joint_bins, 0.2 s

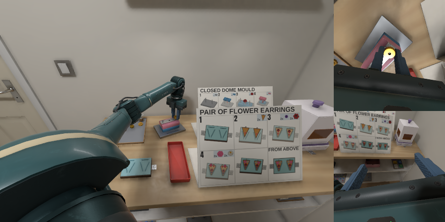R joints -18 50 76 138 -67 82 -32, 298 -342 1128, 77 54 -34, 63 -67 38, 110. L joints 71 46 -53 55 -114 101 7, 564 442 886, -1 0 -100, 7 -100 0, 25. Torso joints 334. Base. Head 44 31. Camera 93 62 1285, 62 60 -51, 70 -72 0

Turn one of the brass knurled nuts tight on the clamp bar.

128 128 128 128 128 128 128 255 131 130 120 129 133 125 42 34 128 128 128 128 128 128
